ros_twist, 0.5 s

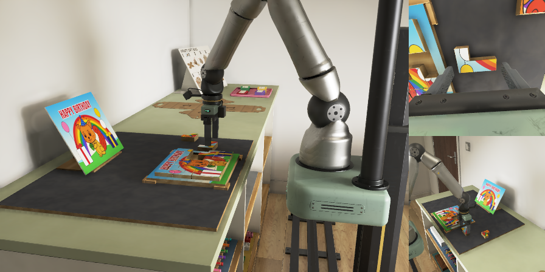R 403 -128 849, 0 0 -100, -4 -100 0, 89. Camera 124 1250 1242, 21 -94 -26, -98 -22 0

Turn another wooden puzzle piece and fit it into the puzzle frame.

twist: {linear: {x: 0.000, y: 0.000, z: -0.033}, angular: {x: 0.00, y: 0.00, z: 0.00}}
gripper: {position: 0.089}
